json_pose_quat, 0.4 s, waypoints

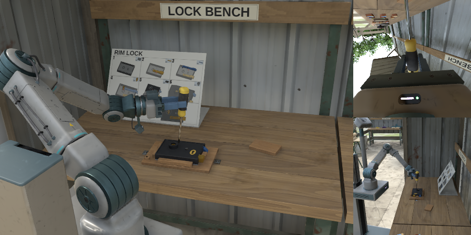R 552 79 216, 64 -77 -3, 77 64 -1, 33. Base. Camera -497 -519 754, 77 46 -44, 49 -87 -5
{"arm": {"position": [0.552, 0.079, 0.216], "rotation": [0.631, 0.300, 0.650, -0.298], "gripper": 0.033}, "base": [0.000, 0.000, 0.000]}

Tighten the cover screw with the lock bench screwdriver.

{"arm": {"position": [0.551, 0.067, 0.206], "rotation": [0.659, 0.304, 0.600, -0.337], "gripper": 0.023}}
